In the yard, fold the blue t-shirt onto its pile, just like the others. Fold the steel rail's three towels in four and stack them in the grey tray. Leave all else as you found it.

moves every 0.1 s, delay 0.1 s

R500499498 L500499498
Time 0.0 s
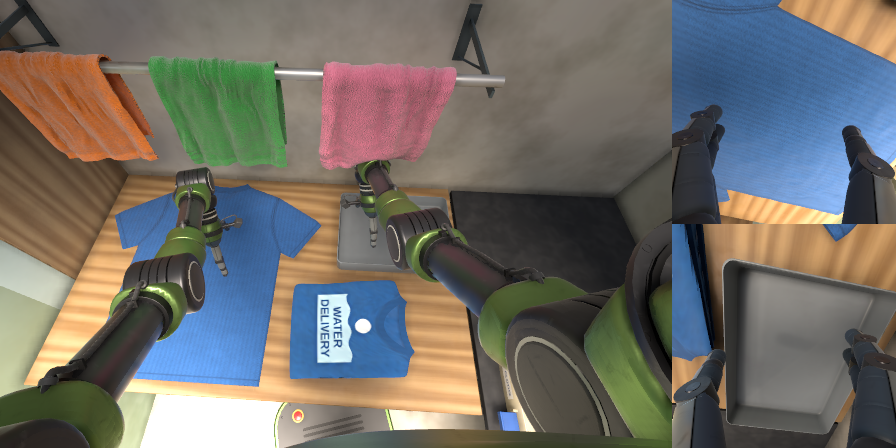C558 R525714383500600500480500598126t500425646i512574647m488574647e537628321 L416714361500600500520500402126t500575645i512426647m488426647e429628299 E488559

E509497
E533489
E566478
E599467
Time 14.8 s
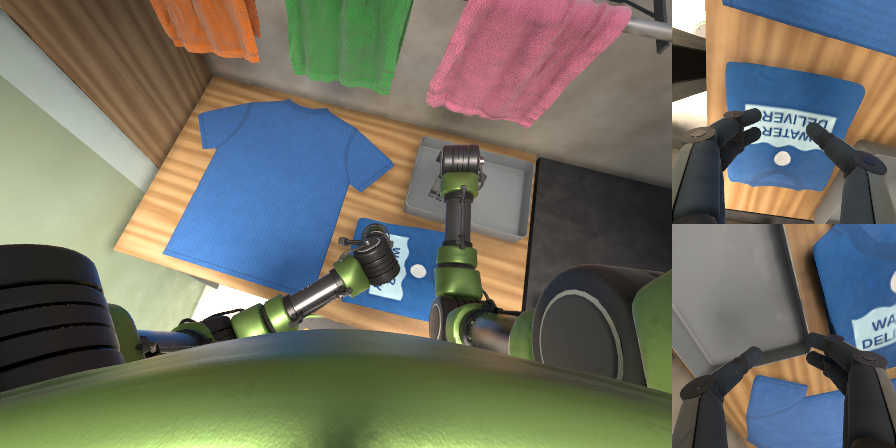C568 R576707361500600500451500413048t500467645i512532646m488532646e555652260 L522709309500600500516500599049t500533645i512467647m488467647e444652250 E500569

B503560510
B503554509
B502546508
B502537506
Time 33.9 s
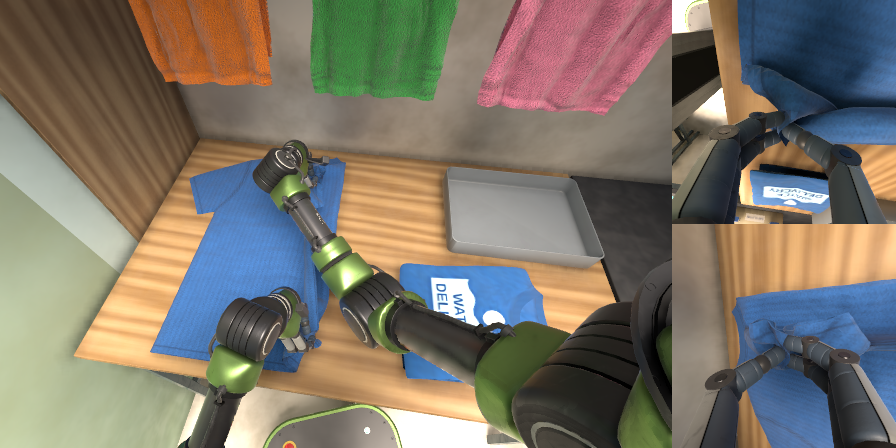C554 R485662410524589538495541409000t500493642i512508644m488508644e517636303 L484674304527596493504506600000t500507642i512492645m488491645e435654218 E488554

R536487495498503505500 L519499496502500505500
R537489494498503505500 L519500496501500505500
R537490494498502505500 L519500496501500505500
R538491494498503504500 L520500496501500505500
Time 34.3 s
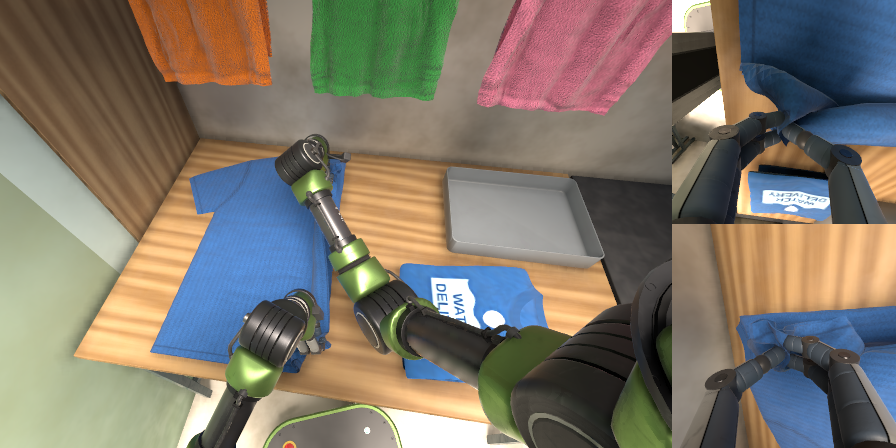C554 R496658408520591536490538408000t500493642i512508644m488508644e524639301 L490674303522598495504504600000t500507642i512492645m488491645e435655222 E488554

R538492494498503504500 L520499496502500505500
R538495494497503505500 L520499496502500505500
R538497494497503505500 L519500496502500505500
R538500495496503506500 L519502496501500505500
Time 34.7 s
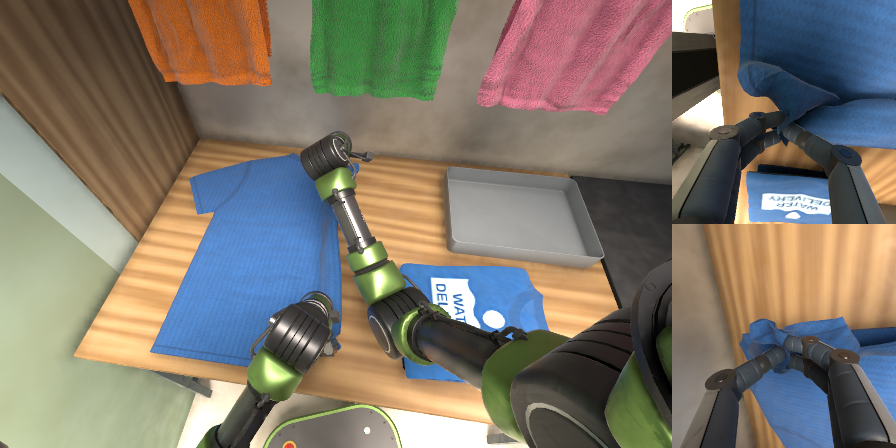C554 R508657407516593533485535408000t500493642i512508644m488508644e529642299 L496674302516599497504502600000t500507642i512492645m488492645e436655226 E488554

R538503494496503505500 L519504497501500505500
R537507495495504506500t500514493 L519507497500500506500
R536509494495504505500 L519509497500500506500
R536512495495504506500 L518511497500500506500
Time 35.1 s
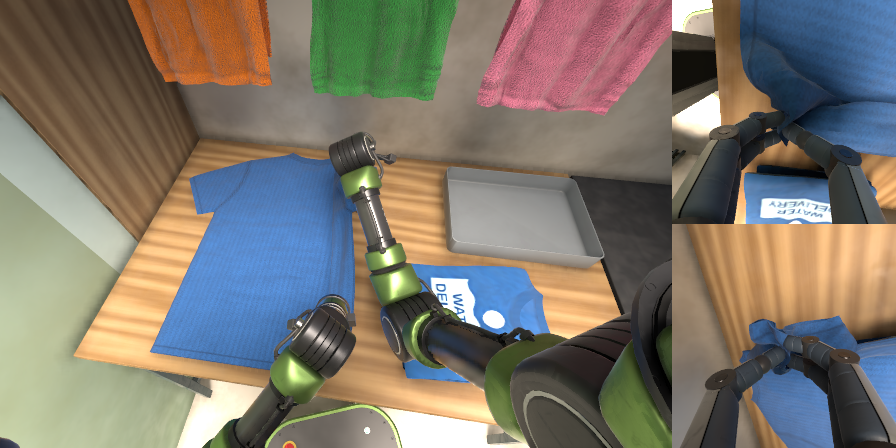C554 R520658405511595528479530407000t500493642i512508644m488508644e535644298 L502675301510600498503502600000t500507642i512492645m488492645e438656230 E488554

R535514495495503506500 L517513496500500506500
R534516495495503506500i500488495 L515514496500500506500
R533518494495504506500 L514514497500500506500
R532519494495503504500 L512514498
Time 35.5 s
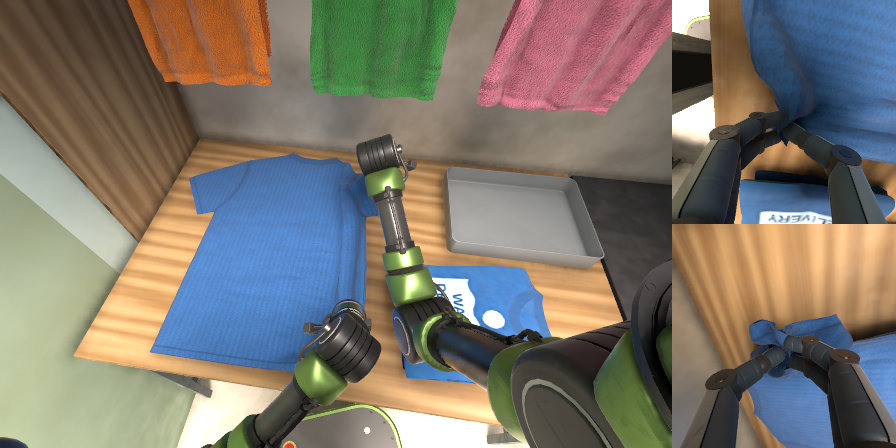C554 R531663403505597522474523406000t500493642i512508644m488508644e540646297 L507680300503600498503502600000t500507642i512492645m488492645e442656234 E488554

R531520495496503503500 L510513498
R529522496496502501500 L508513498
R526524496m500488495 L506513498
R520523496497501500500 L504512498
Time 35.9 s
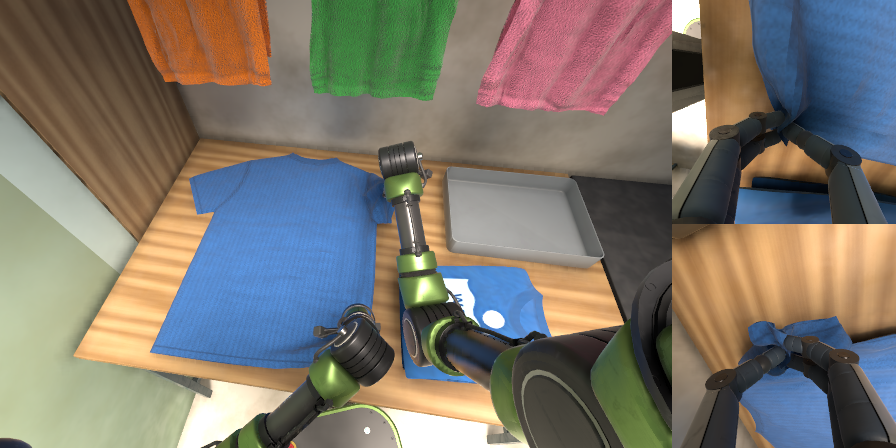C554 R540670402503598517470517406000t500493642i512507644m488508644e544647295 L510684300500600498503502600000t500507642i512492645m488492645e444656235 E488554

R515519496 L502510498i500512494
R508511498 L501506497t500491496i500508497m500509497
R504506498m500488495 L500504496t500502501i500498500m500499500
L500502495t500512504i500490502m500491502
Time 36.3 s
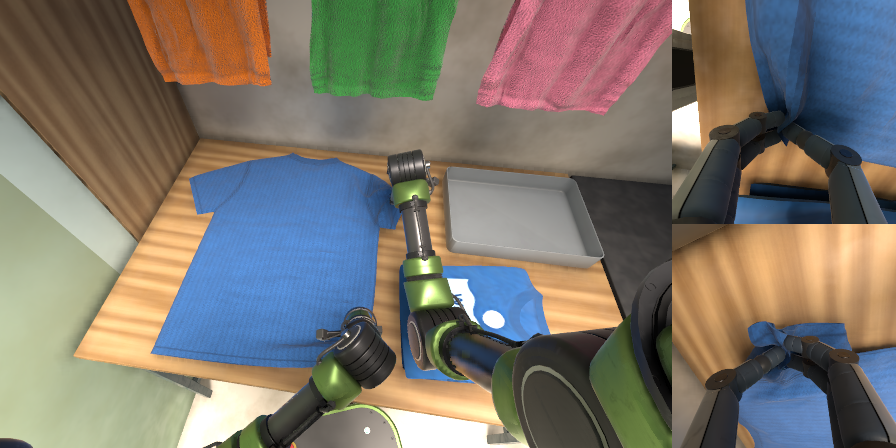C554 R545676401503599515470515406000t500493642i512507644m488508644e546648294 L511687300500600498503502600000t500507642i512492645m488492645e443656235 E488554

R500500499t500515493 L499502494
L499501494t500516503i500486502m500486502
L499502494t500511502
R499499499500500501500m500487494 L499502494t500514501i500486501m500486501
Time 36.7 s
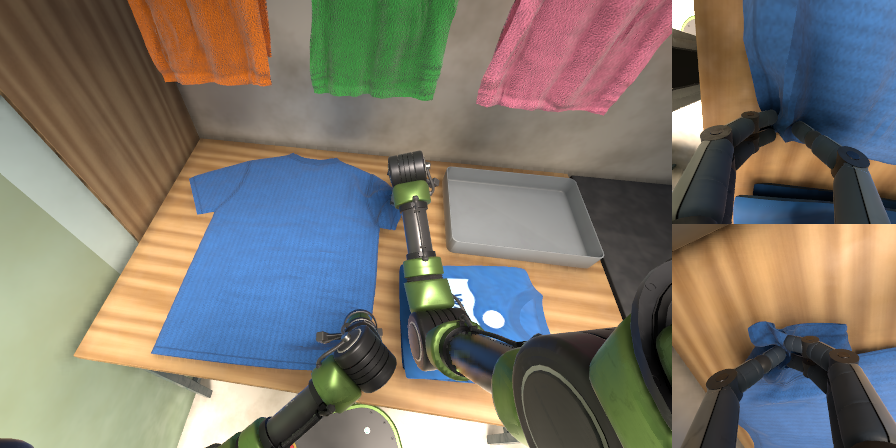C554 R546676401503599515470515406000t500493642i512508644m488508645e547648293 L511687298500600498503502600020t500519645i512483646m488482646e443656235 E488554

Rt500515492i500487494 L499502494i500489501m500489501
L499503494t500513500i500487500m500487500
L499503494t500512500i500487500m500488500
L499502494t500512500i500488500m500489500
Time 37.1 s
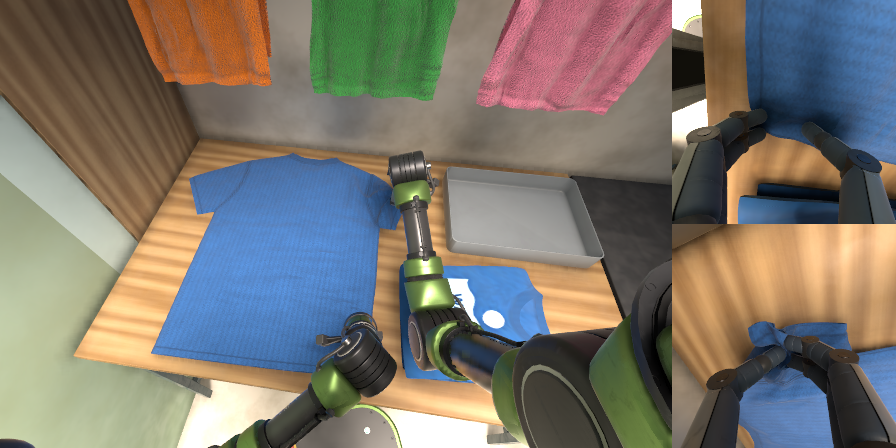C554 R545676401502599515469515406000t500493642i512508644m488508645e547648294 L511687297500600498503502600041t500530645i512472646m488471646e442656234 E488554

L499502494t500512499i500488500m500489500
L500502494
L500502494t500499500i500501500m500500501
Lt500487499i500512499m500508499
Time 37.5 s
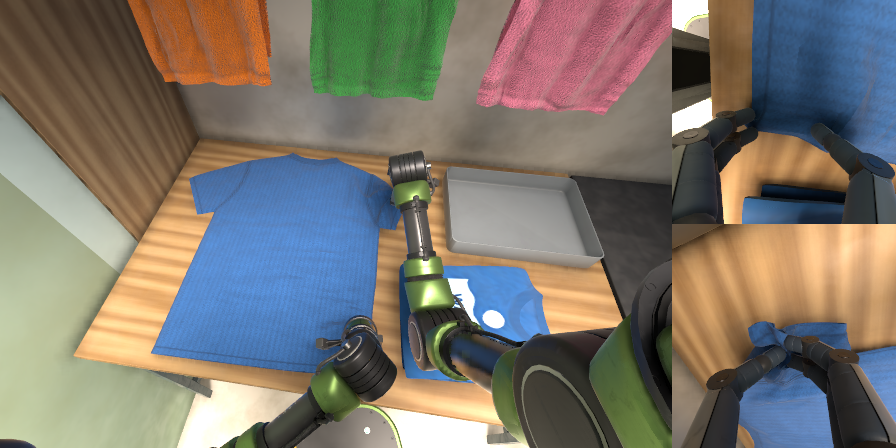C554 R545676401502599515469515406000t500493642i512508644m488508645e547648294 L511687295500600498503502600060t500539644i512460646m488464646e441656234 E488554

Lt500478497i500519498m500516498
Lt500475493i500520496m500519496
Lt500484496i500514498m500513498
Lt500494500i500507500m500506500
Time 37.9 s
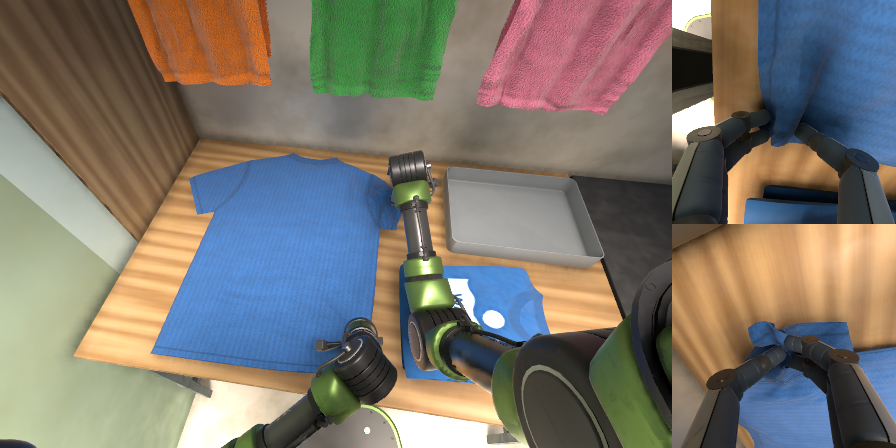C554 R545676401502599515469515406000t500493642i512508644m488508645e547648293 L511688295500600498503502600020t500516640i512479643m488480643e441656233 E488554

Lt500502503i500501501
R500499499 Lt500504504i500499502m500499502
hold
R499499500 L498499499t500503502i500499501
L498500499m500499501
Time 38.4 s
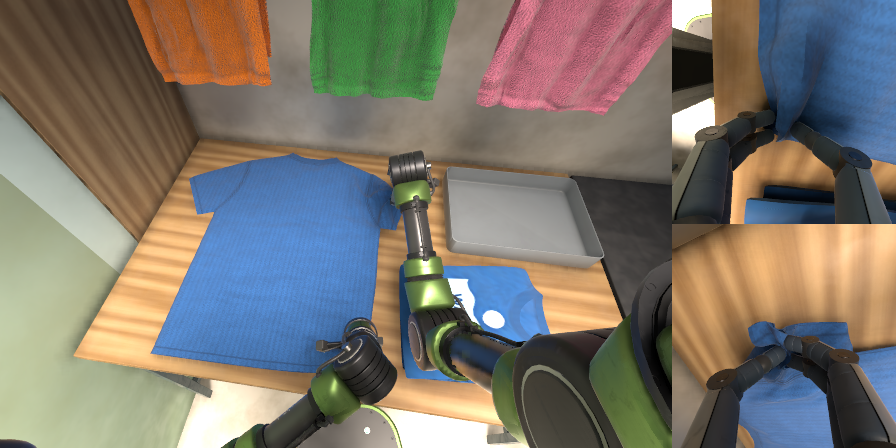C554 R545676401502599515469515406000t500493642i512508644m488508645e547648293 L511688295500600498503502600017t500516643i512482645m488482645e441656233 E488554

Li500499501
R499499499 Lt500503501m500499501
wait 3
Lt500502501
L499499499m500499500
L499490499
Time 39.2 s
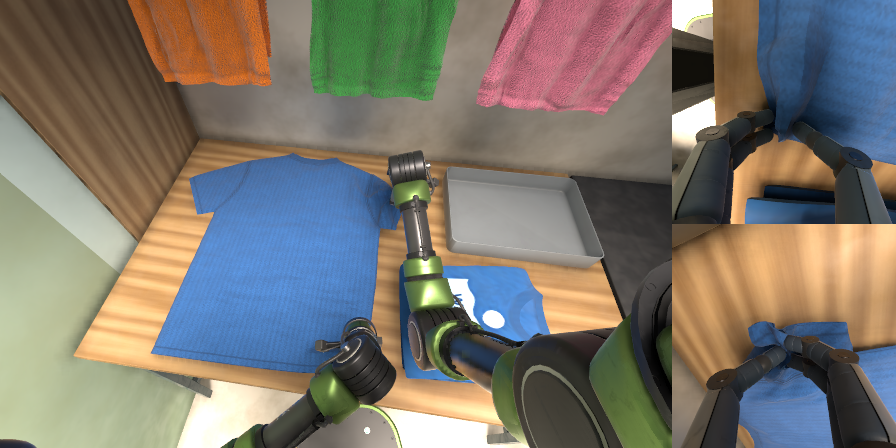C554 R545676401502599515469515406000t500493642i512508644m488508645e547648294 L511687295500600498503502600020t500518644i512481646m488482646e441656233 E488554

L497479500500499500500t500502501
L493464504501495500500
L489455507501489500500
L488460509501484496500t500510500i500491500m500491500
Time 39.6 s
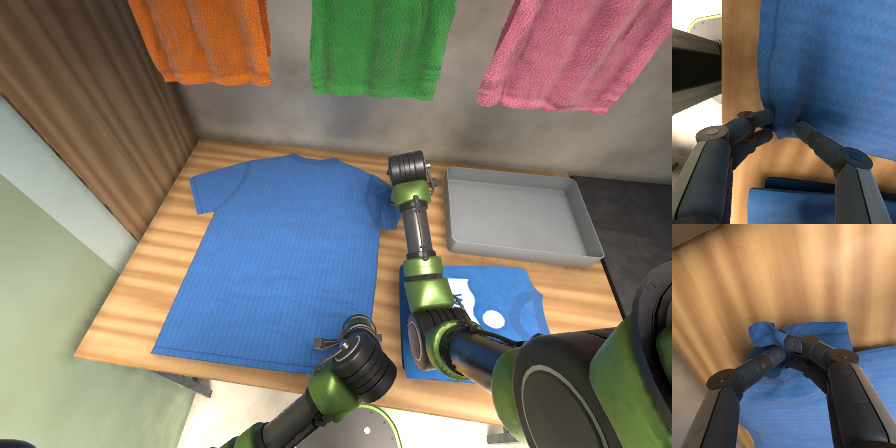C554 R545676401502599515469515406000t500493642i512508644m488508645e547648294 L510682295500600498502502600022t500520645i512480646m488481646e442656234 E488554

L489471508500482492500t500513500i500488500m500487500
L492484507498481488500i500489500
L494491504497482485500
L495495503497482483500
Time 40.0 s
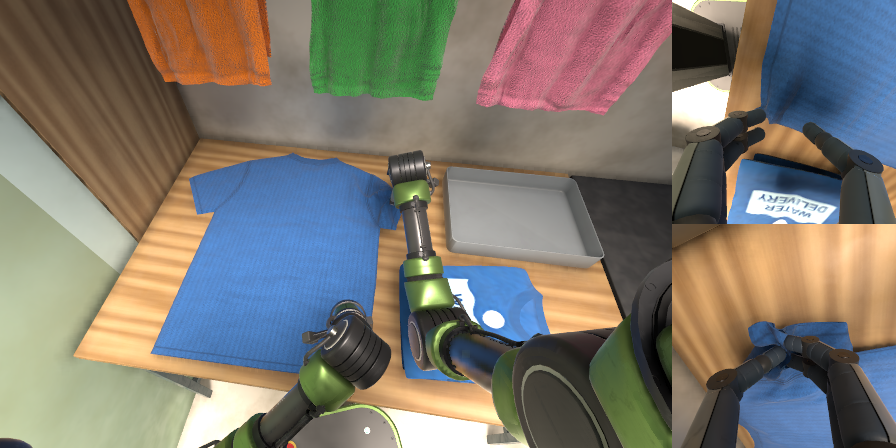C554 R545676401502599515469515406000t500493642i512508644m488508645e547648293 L507672298508600499484502599043t500531645i512471646m488470646e444656236 E488554

L496497502497482482500
L498497502497482482500
L499496503496482482500
L500494504496482482500
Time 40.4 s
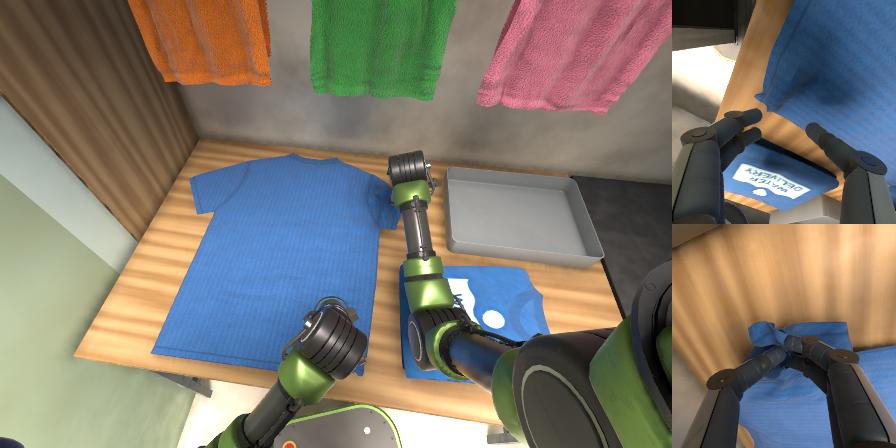C554 R545676401502599515469515406000t500493642i512508644m488508645e547648293 L506670299527596499465511593048t500533645i512468646m488468646e441656233 E488554

L501493505496481483500
L501492506496481483500
L501492506495481483500
L500492506495481483500
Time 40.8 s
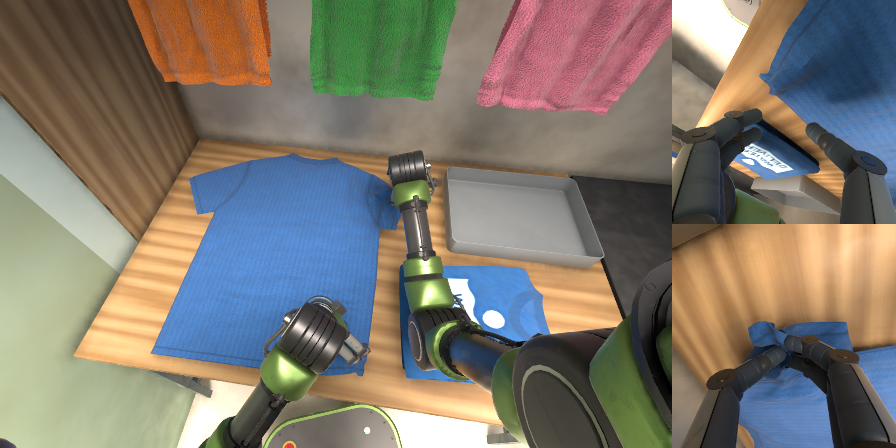C554 R545676401502599515469515406000t500493642i512508644m488508645e547648293 L507668301545589502450524583048t500533645i512468646m488468646e439656230 E488554

L500491507494481484500
L499490508494481484500
L499490509494481484500t500495500i500505500m500504500
L499490509494481484500
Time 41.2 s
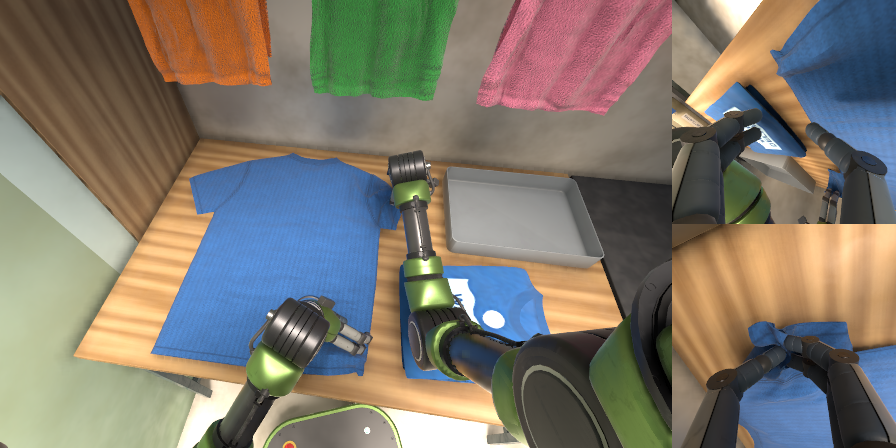C554 R545676401502599515469515406000t500493642i512508644m488508645e547648294 L507665304560580508440539570048t500533645i512468646m488468646e437656228 E488554

L498490509494480484500m500504500
L498490509493480485500t500496500i500505500m500504500
L497490510493480485500m500504500
L496490511493480486500t500500501i500500501m500500501
